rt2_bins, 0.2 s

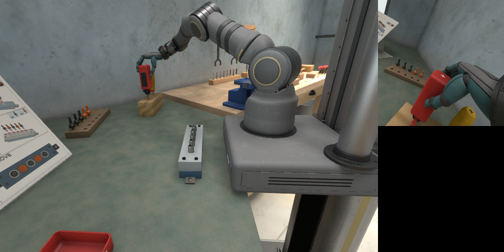R 525 -360 1059, 37 34 -86, 92 -2 38, 42, tips 14 2 105, 20 62 105, 8 51 111. Base. Camera 225 517 1167, 11 -91 -39, -99 -10 -4

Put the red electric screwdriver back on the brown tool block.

0 128 128 127 128 128 128 168 128 128 128 128 128 128 128 128 128 128 128 128
